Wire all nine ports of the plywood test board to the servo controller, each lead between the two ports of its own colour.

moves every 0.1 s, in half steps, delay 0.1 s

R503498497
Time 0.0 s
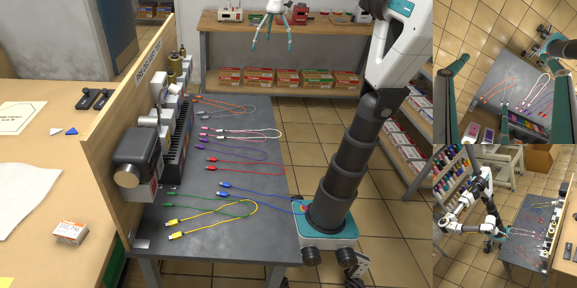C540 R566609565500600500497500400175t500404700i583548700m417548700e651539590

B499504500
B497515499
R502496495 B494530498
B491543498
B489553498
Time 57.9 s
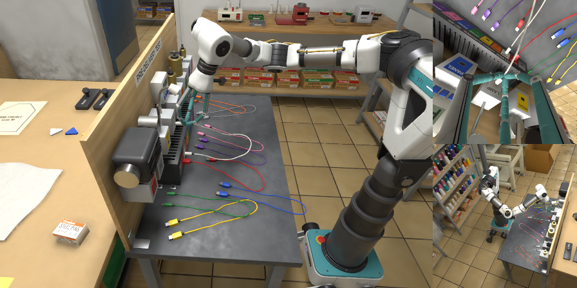C540 R476631436465594499504500400001t500491699i503503700m495504698e561596495

hold
R491498500
R483496501
R477496502
R477496502
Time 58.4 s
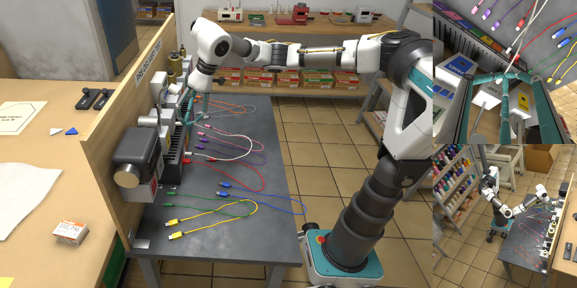C540 R475631436465594499504500400000t500492698i505502700m497503698e560596494

R479496498i488494495
Rt500506498i487494494m506495497
Rt500503499i490494495m504496498
Ri489494495m505496498
Rt500504499i488493494m507495497
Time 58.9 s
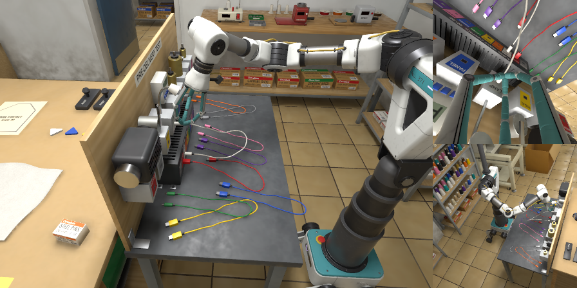C540 R474630436466594499504500400000t500494697i504502700m495504698e559595493

hold
hold
Ri488493495
hold
hold
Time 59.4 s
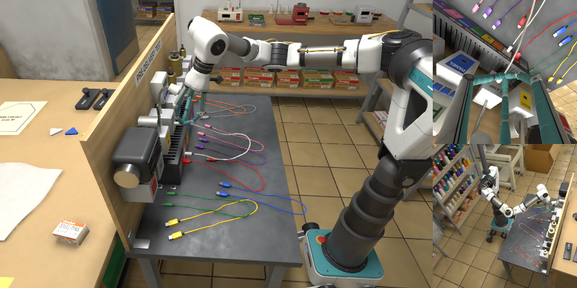C540 R474630436466594499504500400000t500494697i504502700m495504698e559595493

R487504501
R487506501
R490506498
R494504496i489493495m506496498
R502500490i488493495m507495498
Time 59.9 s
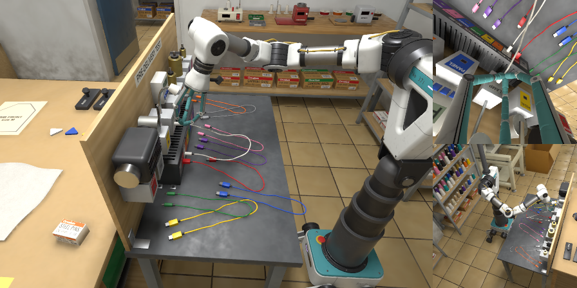C540 R474631436466594499504500400000t500494697i504503700m495504698e559596493

R508496488
R508494490i490494495m506496498
Rt500503500m505497498
Ri490495496
Rt500499502i499500500m500501502
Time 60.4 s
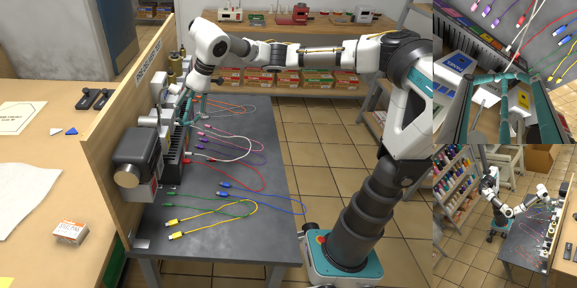C540 R474630435465594499504500400000t500493698i504501700m495502698e559596493

Rt500497501m502500501
Rm503499500
Rt500503499i494497497m504498498
Rt500509497i489494495m509496496
R504496498t500510497i487494494m510495495
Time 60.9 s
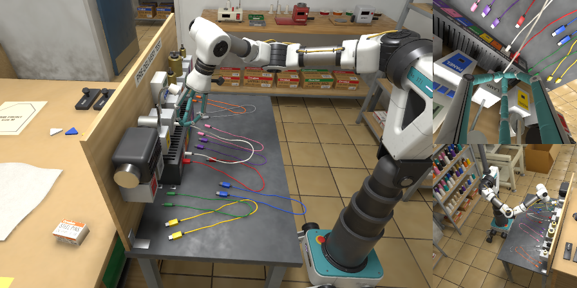C540 R475630435465594499504500400000t500491699i504501700m495502699e560596493

R510490498t500504499i492497497m505498498
R513488499t500502500i493497498m504499499
Rt500497500i500501499m498502500
Rt500490500i510506499m491506500
Rt500488500i514508499m489507500
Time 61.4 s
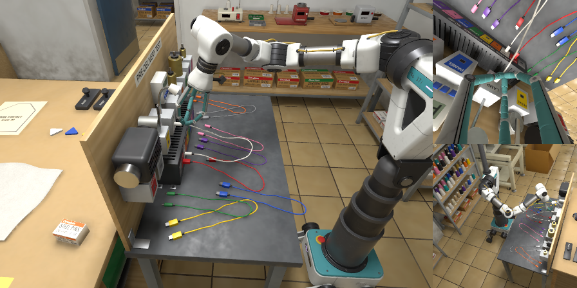C540 R476629435465594499504500400000t500492699i504502700m494503699e560596494

hold
hold
hold
hold
R505498498
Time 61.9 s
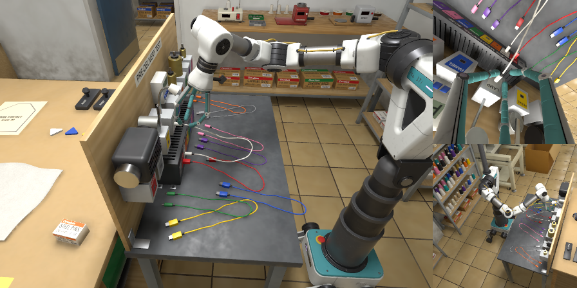C540 R476629435465594499504500400027t500480699i518510699m483510699e560596494

R512498497
R514498498
R512496497
hold
hold
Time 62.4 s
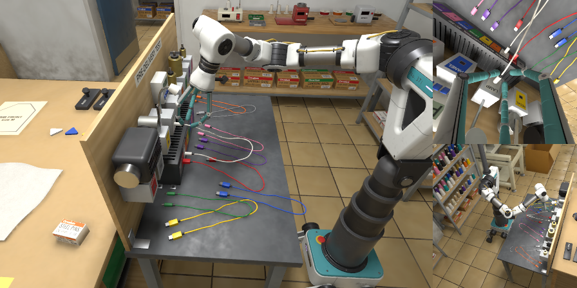C540 R478629435465594499504500400027t500480699i518510699m483510699e560596495

hold
R519482498
R538468501t500499500i501501500m499501500
R559470515501504502500e522484545
R573488535500508500500m499501500e535484563
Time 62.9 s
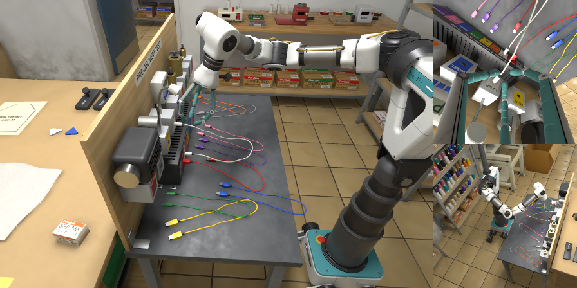C540 R482626435465594499504500400029t500479699i518510699m482510699e561595496

R576516560500512500500
R573538579500514500500
R562554593500516500500
R551558602500518500500
R537560606500518500500
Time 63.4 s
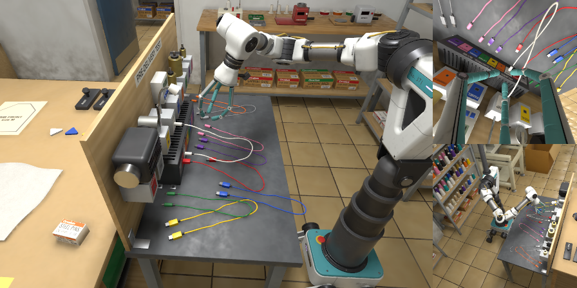C540 R497632451464593503494500400030t500479699i519511699m482511699e573596512

R525560609501518502500
R513562611501518502500
R504562610501518502500
R497566609501518502500
R491568605501518502500
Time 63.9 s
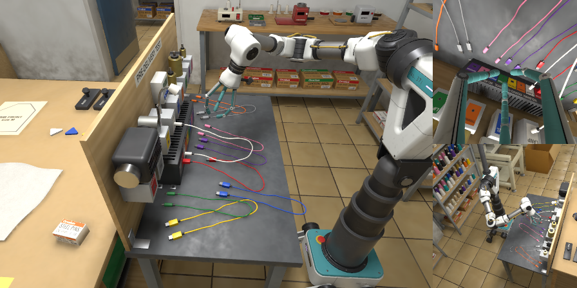C540 R500647477463593508480500402030t500479699i519511699m482511699e591600527

R485572597501518502500
R481574585501518502500
R485570559501514502500
R493558534501510502500
R497536512
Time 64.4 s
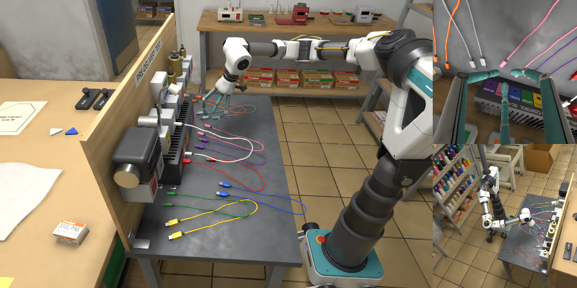C540 R497663496464592512468500405030t500479699i519511699m482511699e600603531

hold
hold
hold
hold
R502518495502510499500
R503540492503520501500
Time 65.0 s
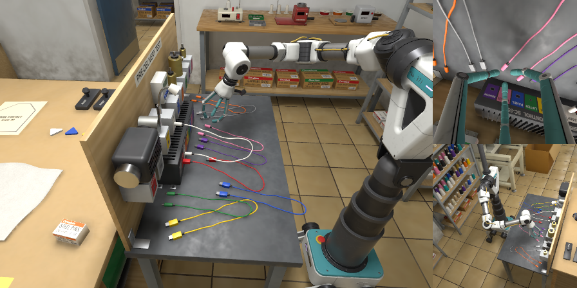C540 R496667497463592513466500406030t500479699i519511699m482511699e601604531

R503552492503520501500
R501548493500514500500
R503542497500506500500
R503538497
R503526497
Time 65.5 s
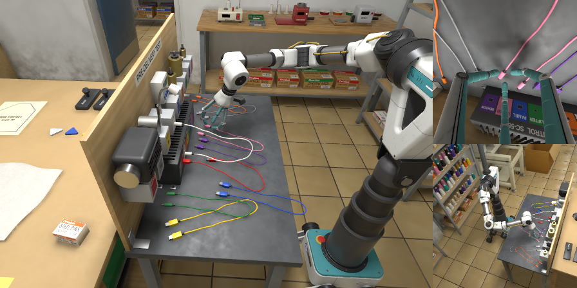C540 R497677497465592518456500410030t500479699i519511699m482511699e599609528

hold
Ri503501502
Rt500502500i502500502m502499500
Rt500504500i500499502m504498500
Rt500504500i500499502m504498500
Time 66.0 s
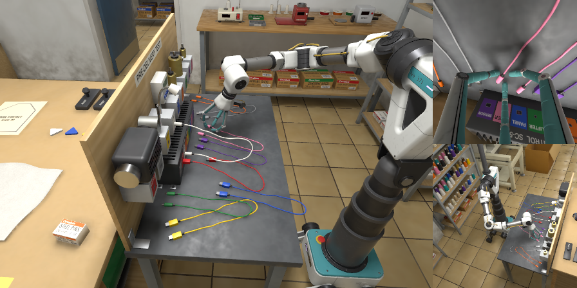C540 R497680496465592517456500410025t500480699i514509697m483510699e599610528

Rt500504500i500499502m504498500
Rt500504500i500499502m504497500
Rt500504500i499499502m504497500
Rt500504500i499498501m504497500
Rt500504500i499498501m504498500
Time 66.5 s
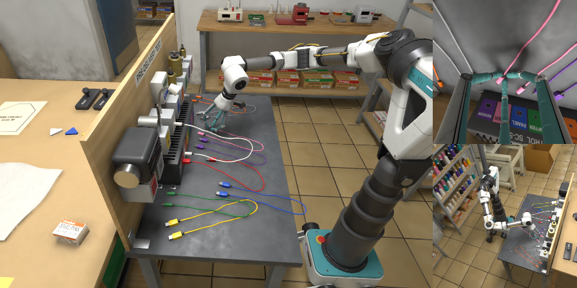C540 R497680496465592517456500410011t500487699i508506698m489506699e599610528

Rt500499500i498498501m500501500
Rt500499500i498498501m499500500
Ri498498501
Ri497497501
Rt500504499i498498499m505497498
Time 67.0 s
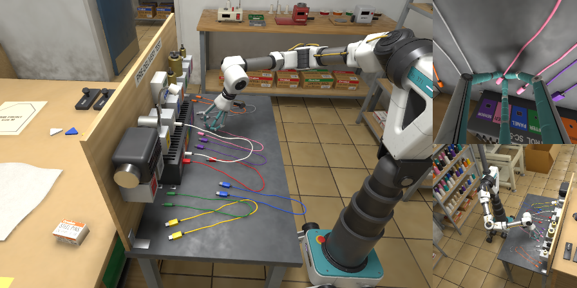C540 R497680496465592518456500410008t500487700i504503699m489506700e600610528

Rt500509497i493495496m511494496
Rt500513496i488492494m515491494
Rt500508497i493494496m508494497
Rt500507498
hold
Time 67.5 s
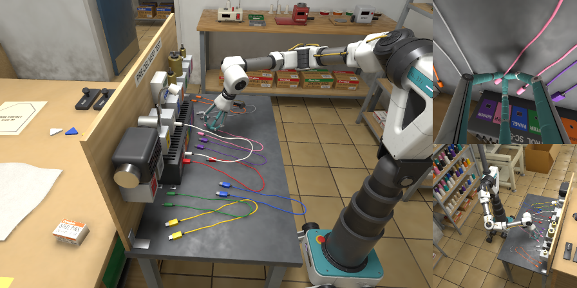C540 R497680497465592518456501410002t500490699i503503699m495504698e600610528

hold
R502478499
R501460497
R503450497501494502500i493495497m506496498
R505452496501488502500t500506498m505496498
R506458495501478502500
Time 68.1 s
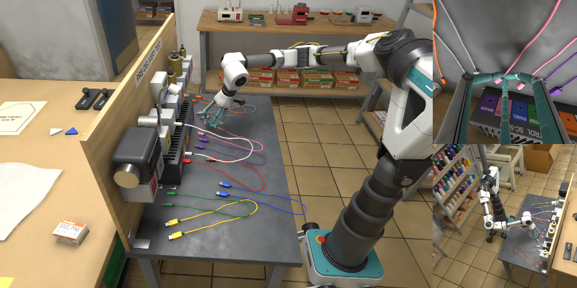C540 R497675496465592517457500410002t500489699i503503699m495504698e599608529

R508460494500468504500
R509464491500462504500
R511468491500462504500
R506480489500462504500
R500494489500460504500
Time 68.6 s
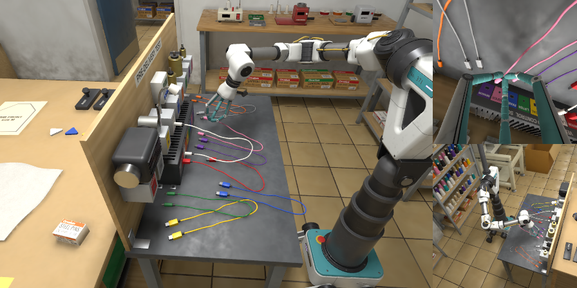C540 R498667495459591509479500402002t500489699i503503699m494504698e604604533

R492508493502462504500
R486514498502466504500
R488512499502476504500
hold
hold
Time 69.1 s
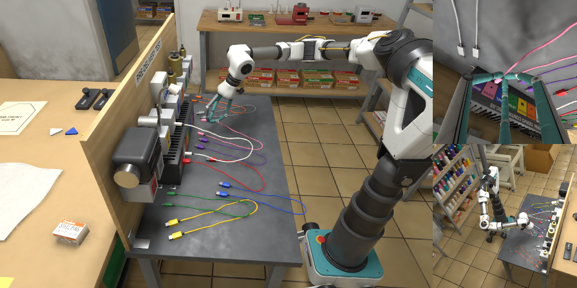C540 R495668493456590498505500400002t500489699i503503699m494504698e607604534

hold
hold
R484496498498496496500
R467496500499490494500
R458496499499490494500
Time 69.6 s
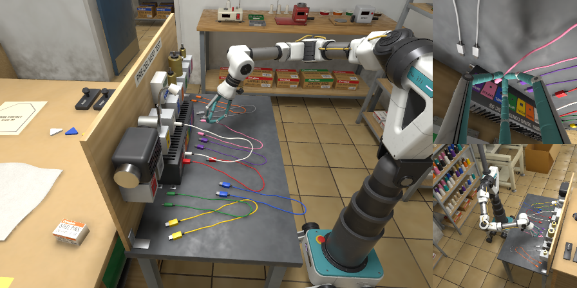C540 R495669493456590497508500400002t500489699i503503699m494504698e607604534

R462496499
R469496499
R473496499
R482496499
hold
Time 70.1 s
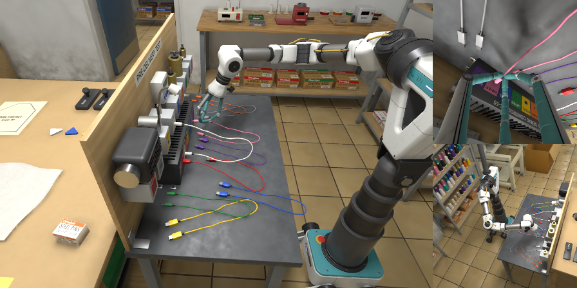C540 R486669493459591495512499401002t500489699i503503699m495504698e599606530

hold
hold
R490494498
R484494498
R478492499
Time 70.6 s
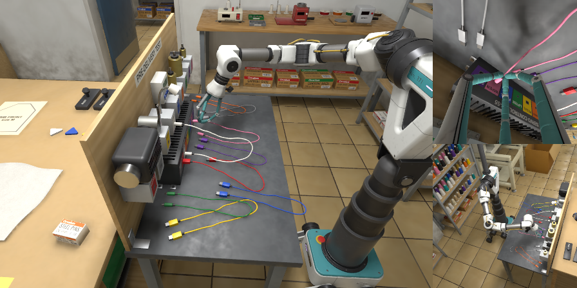C540 R486669493459591495512500401002t500490699i504504699m496504698e598606529

R476492500
Rm503495499
R486496498t500507498i488493495m504494498
Ri487493495
hold
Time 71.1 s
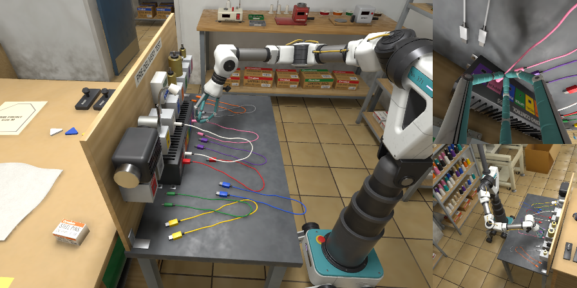C540 R483668494460591495512500401003t500490698i508504700m499505697e596606528

hold
R489498496
R489500496
R491502495
R495500494
R502498490
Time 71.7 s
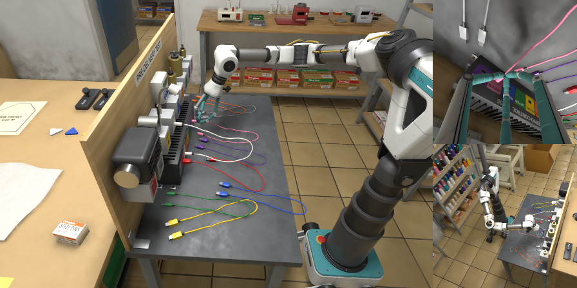C540 R483669494460591495512500401003t500491698i508504700m499505697e596606528

R507496486501500502500
R507494486
hold
hold
R503496492
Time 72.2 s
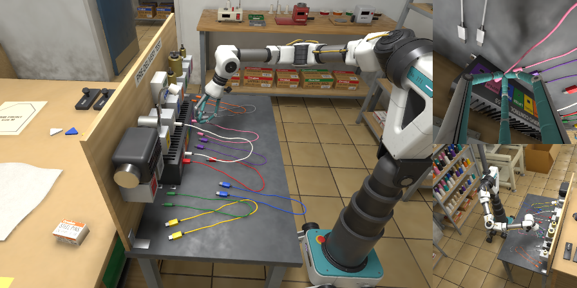C540 R484669493459591496511500401001t500489699i506503700m497501697e597606528

hold
R503496497500500500500
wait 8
Rt500507498i492495496m504499499
Rt500502499i499500498m497503500
Rt500496500i507504500m491506502
Rt500495500i509505500m490507502
R502498499t500495501
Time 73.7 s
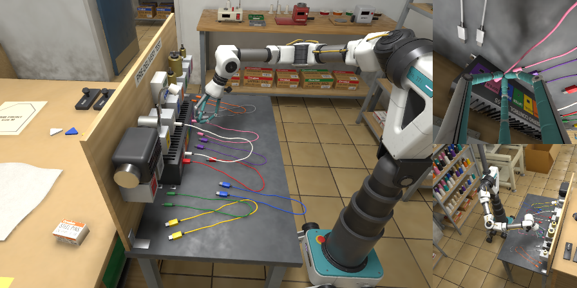C540 R484668493459591496511500401006t500488699i506504699m493504698e597606528

hold
R509486500
R522468499
R530444499500504500500t500494499i506503500m494503500
R532426499500512500500
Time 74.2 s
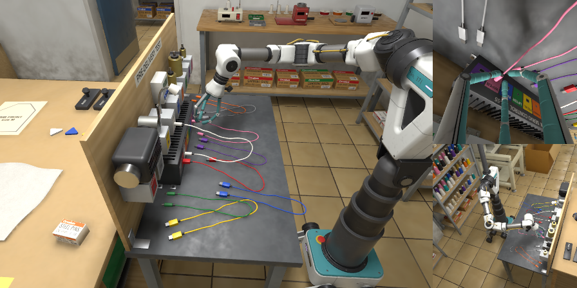C540 R485667493459591496511500401020t500483700i514508699m486508699e598606529

R524430485499522498500t500496500
R511450466499534498500i501501500m499501500
R501488449498540496500
R497532440498544496500
R496558447501540497500
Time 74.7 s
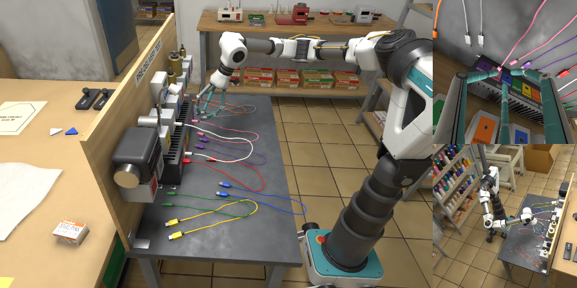C540 R489655489459591502493499400033t500477700i520511699m480511699e596602529

R499562463501534497500
R500544480500522500500
hold
R503506497500504500500
hold
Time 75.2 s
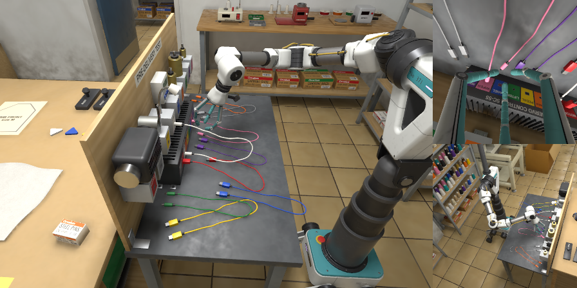C540 R489666482462592511470499405033t500477700i519511699m481511699e590608523

hold
R501500497500498500500t500499500i501500500m499500500
R504518498500486500500
R505540498502476499500
R508550499502476499500
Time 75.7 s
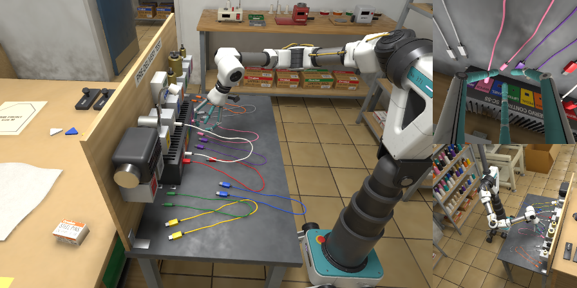C540 R489668482462592510472499404034t500477700i520511699m480511699e591609523

R505550498500484500500
R504544498500492500500
R504538498
R503524497
hold
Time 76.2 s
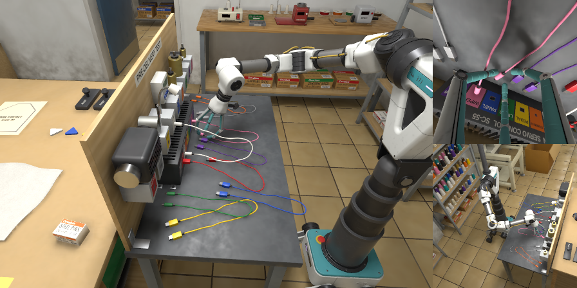C540 R489679482462592506484500401034t500476700i520511699m480511699e593612523

R502506499i504502502
Rt500503500i502501502m502499500
Rt500505500i500500502m504498500
Rt500505500i500499502
Rt500505500i500499502m504498500
